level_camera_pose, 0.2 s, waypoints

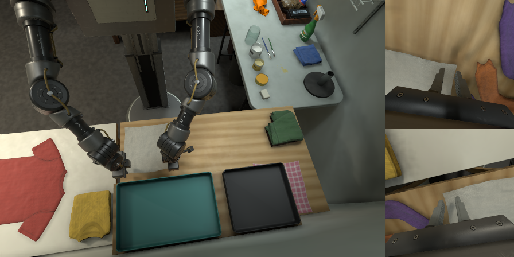R -274 986 194, 4 100 2, -14 -1 99, 26. L -52 986 228, -4 100 1, 14 2 -99, 26. Base. Camera 1831, 4 92 38, 100 -5 0
R432746298504600502486499599026 L487747307496600501514502401026 B500500500

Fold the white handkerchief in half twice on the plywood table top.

R432755297503600501486499599026 L487755306496600501514502401026 B500500499
